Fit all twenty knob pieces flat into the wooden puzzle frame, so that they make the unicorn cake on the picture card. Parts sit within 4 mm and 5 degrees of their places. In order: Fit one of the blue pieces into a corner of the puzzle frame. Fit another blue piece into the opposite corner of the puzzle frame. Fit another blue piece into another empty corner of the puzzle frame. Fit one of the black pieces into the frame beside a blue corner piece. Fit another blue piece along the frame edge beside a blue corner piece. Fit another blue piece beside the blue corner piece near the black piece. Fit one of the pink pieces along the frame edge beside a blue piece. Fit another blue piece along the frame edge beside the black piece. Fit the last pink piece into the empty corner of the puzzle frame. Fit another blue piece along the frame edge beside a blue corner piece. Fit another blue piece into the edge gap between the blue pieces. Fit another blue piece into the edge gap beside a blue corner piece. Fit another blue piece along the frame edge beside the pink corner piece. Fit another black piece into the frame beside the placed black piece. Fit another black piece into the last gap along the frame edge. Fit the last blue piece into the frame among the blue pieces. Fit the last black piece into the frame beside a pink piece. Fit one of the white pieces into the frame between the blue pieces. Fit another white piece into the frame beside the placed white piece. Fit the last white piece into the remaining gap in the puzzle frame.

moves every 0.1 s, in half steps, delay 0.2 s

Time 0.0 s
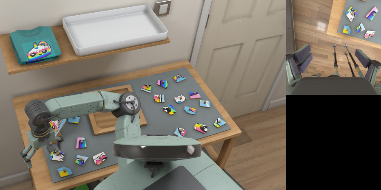C545 R436805458500600500579500562120e510774501

hold
B502497497
B507491488
B514482477
B521473467
B526467461
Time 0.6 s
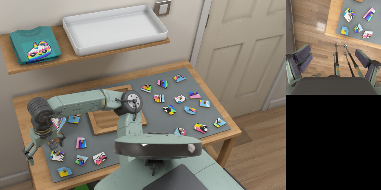C545 R439805464500600500580500560120e512774504

B528463456
B528463454
B527464456
B523469462
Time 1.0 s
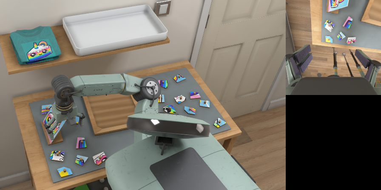C545 R455805495500600500587500550120e531774524

B518477471
B512485481
hold
hold
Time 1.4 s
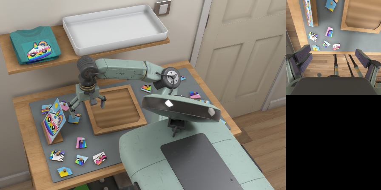C545 R472805520500600499592501540120e553775542

hold
R515504507500502500460 B501499499
R537512521500504500460
R565522533500508500460
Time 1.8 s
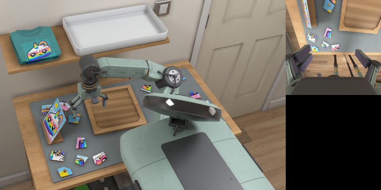C545 R473805521500600500592500540120e555774544

R587530541502510499460
R599532548502512499460e606542487
R605534553499514498460e618522464
R607534552499512498466e622510444
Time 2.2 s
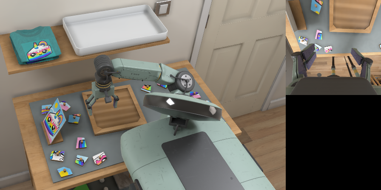C545 R489810529500600501594500534098e569781545

R606534550500512500500e611508435
R606534550500514500500e603512431
R604534552499514498500e590510427
R604534552500512497500e578508426
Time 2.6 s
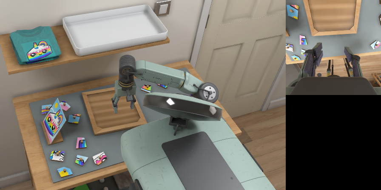C545 R512818541499600500597501524062e595785534

R604534552502512499500e569508425
R607534552502512499500e561520433
R607536552502512499500e551512433
R607536552502514499500e542506434
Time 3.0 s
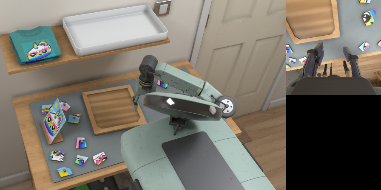C545 R535826552499600500599501515060e613788518

R604532552502514499500e532512448
R607534552499512498500e529526461
R608536554499512498500
R604534552502512499500
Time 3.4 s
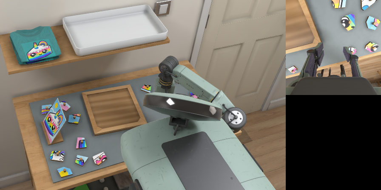C545 R559833563500600500600500505060e623791504

R604534552503514498500
R603534553502514499500
R597532552502512499500
R583532542502510499500
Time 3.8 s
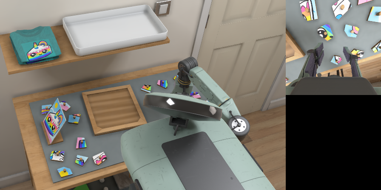C545 R582841574500600500600500495060e628798499

R563532531500508497500
R533528519
R510524510
R501514504
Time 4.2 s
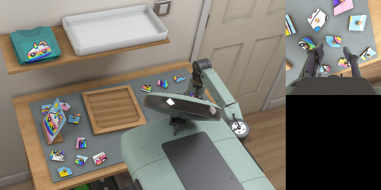C545 R599848582500600499599500489060e629803498

hold
hold
hold
hold
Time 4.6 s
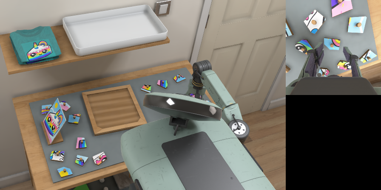C545 R599851582500600500599500489060e629805499

R496518501500500500464
R492536503
R495540503
R498530501501500502460
R500516500501500502460
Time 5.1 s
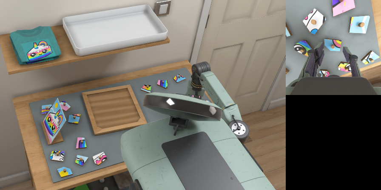C545 R598855583500600500599500489055e629807499

R500506500500500500467
hold
hold
hold
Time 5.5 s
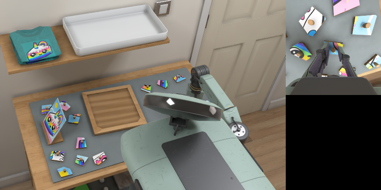C545 R598859583500600500599500489022e629809499

hold
hold
R500496500
R500482500
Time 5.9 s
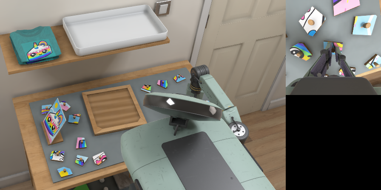C545 R598859583500600500599500489009e629809499

R497466500
R481456494500498500500
R462456488500496500500
R429470479500492500500
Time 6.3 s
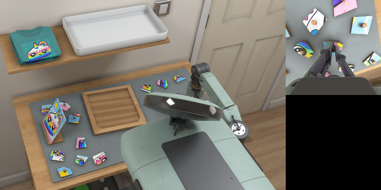C545 R597854583500600500599500489009e629807499

R403490470500488500500
R390500465500486500500
R384500464500486500500
R382500463498486501500
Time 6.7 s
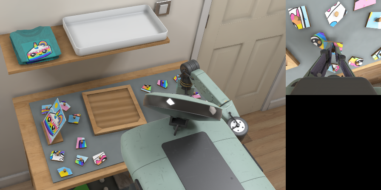C545 R581849578500600501600500496009e628803501

R382502463498484501500
R382502463498484501500
R382500463500486503500e460484557
R384500464500486503500e455482558
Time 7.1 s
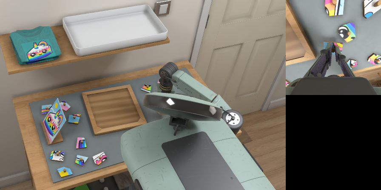C545 R555849570501600500600499507009e623801509

R384500464500486500500
R385500465500486500500
R385500465500486503500
R385500465500486503500
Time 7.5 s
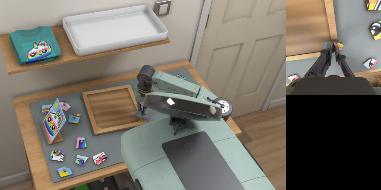C545 R530849562501600500598499518009e613797522

R383500465498486501500
R388500466500486500500
R393500465501486502500
R409504471500488503500
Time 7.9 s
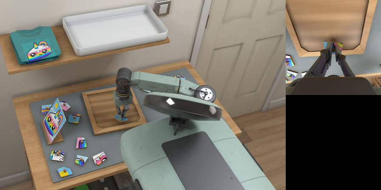C545 R505849554501600500596499528009e596794537

R433508481500492503500
R462514490
R485518496500498500500
R497514500
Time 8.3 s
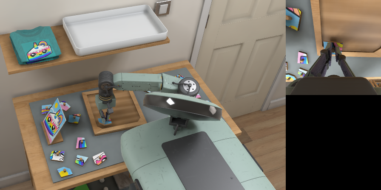C545 R487850548500600500594500535009e579792546

hold
hold
hold
R500502500
R500506497501502502500
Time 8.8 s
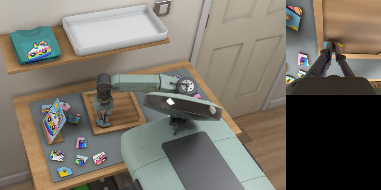C545 R486852548500600500593500536009e577794547

R500508497501504502500
R502508499
R499510498
R499510496
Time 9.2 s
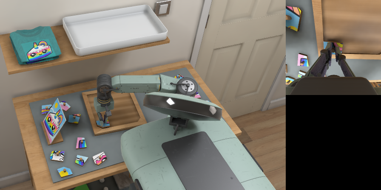C545 R486854548500600501594500534009e577794547

R499508496
R499506498
hold
R500502500
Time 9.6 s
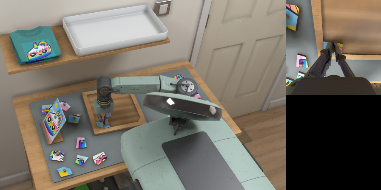C545 R486856547500600501594500534009e577795547

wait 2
R500500500499500498510
hold
R500500500500500500500
hold
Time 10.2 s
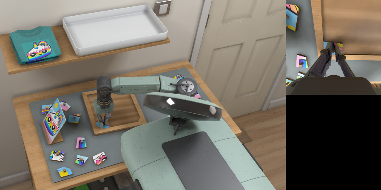C545 R486856547500600500594500534010e577795547

R500488500
R500468500
R495460493500502500540
R486472483500504500500
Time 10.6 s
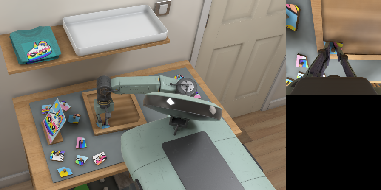C545 R486855547500600500594500534019e577795547

R466488462500508500500e466476504
R446498437500514500500
R432500420500518500500
R429500416500518500500e410506521
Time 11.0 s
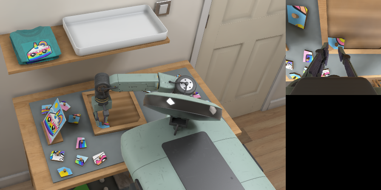C545 R483849543500600500595500531033e573790547

R436502423500516500500e413516519
R446508437498514501500
R464514459498510501500
R483518480
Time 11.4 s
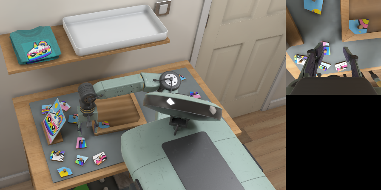C545 R468849526500600501598500519059e555789551

R495516493
R499508498
hold
hold
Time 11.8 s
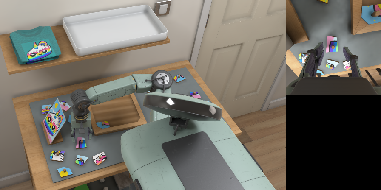C545 R464852520500600500599500514059e548789551

hold
R500516500500500500465
R502530499
R502532499
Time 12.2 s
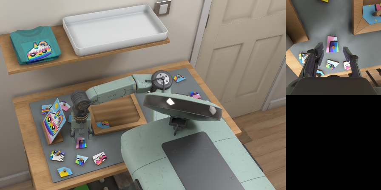C545 R463853520500600500599500514059e548789551

R502524499500500500460
R500512500500500500461
hold
hold
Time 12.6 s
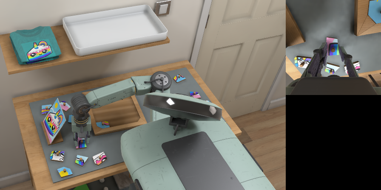C545 R464859520500600500599500514032e548792552

hold
hold
R500496500
R500480500
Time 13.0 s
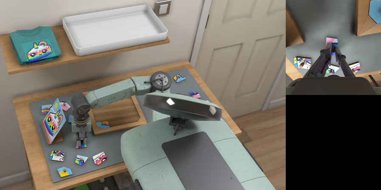C545 R464859520500600500599500514010e548792552

R502464503500502500504
R511454519500508500500
R521456541500518500500
R536474572500530500500
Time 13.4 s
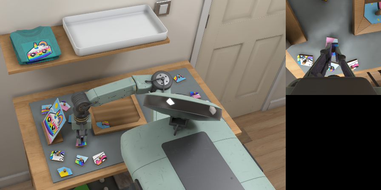C545 R464854521500600500599500513010e548791552

R550492597500540500500
R557500609500544500500
R559500615502548499500
R560500614502548499500
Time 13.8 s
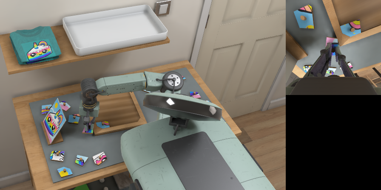C545 R473849537500600500599500489010e560789550

R560500614502548499500
R559500612502546499500
R560500617502548499500
R557500614503546500500
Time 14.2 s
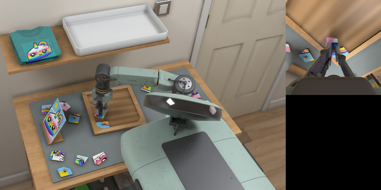C545 R486849562500600500589500454010e574790547

R559500612503546500500
R559500612502546499500
R557500609502546499500
R543502589503538500500
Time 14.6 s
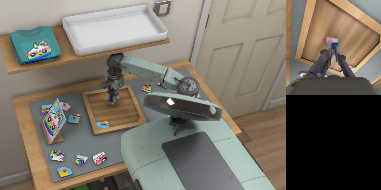C545 R499849587500600500568500426010e579791545

R535506571503528500500
R519514541502516499500
R506522515
R500516503
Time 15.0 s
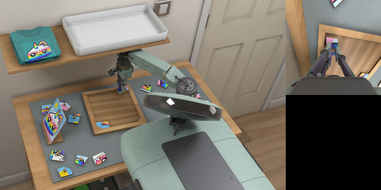C545 R508850605500600500547500412010e578793546

hold
hold
hold
hold
R497500500
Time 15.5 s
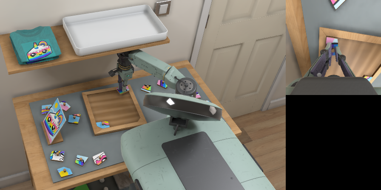C545 R509852606500600500546500411010e577794547

hold
R498500501500502500500
hold
hold
hold
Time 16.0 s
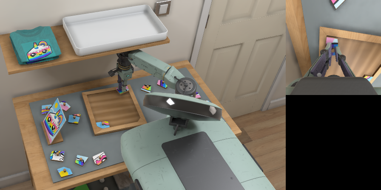C545 R508852606500600500545500411010e577794547

R500502500500498500500
R500506500500496500500
R500510500500496500500
R500510500
R500510500
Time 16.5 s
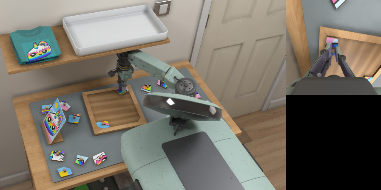C545 R508853606500600500547500412010e577795547

R501510502
R502508503
R501508502
hold
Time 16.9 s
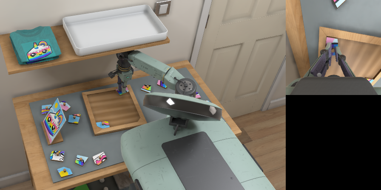C545 R508855606500600500547500412010e577796547

hold
hold
R500500500500500500510
hold
hold
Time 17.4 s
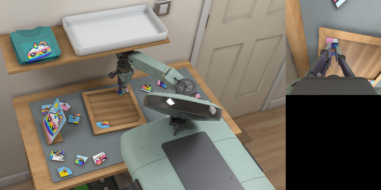C545 R508856606500600500547500412010e577796548

hold
hold
hold
R500488500
